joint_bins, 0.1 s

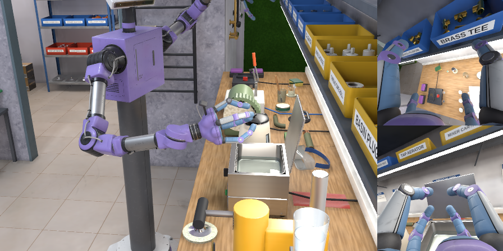R joints 16 41 91 -59 32 -119, 762 -390 332, 84 48 24, 43 -35 -83, 55, tips 0 -37 179, 37 0 179, 0 37 179, -37 0 179. L joints 45 98 108 -158 120 -76, 465 695 617, 58 60 -55, 77 -63 13, 195, tips 0 110 179, 110 0 179, 0 -110 179, -110 0 179. Camera 1217 -1780 888, -42 83 -37, 90 44 -3

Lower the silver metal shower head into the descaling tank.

122 136 130 145 112 132 72 128 128 128 128 128 128 128 128 128 128 128 128 128 128 128 127 128 128 255 128 128 128 128 128 128 128 128 128 128 128 128
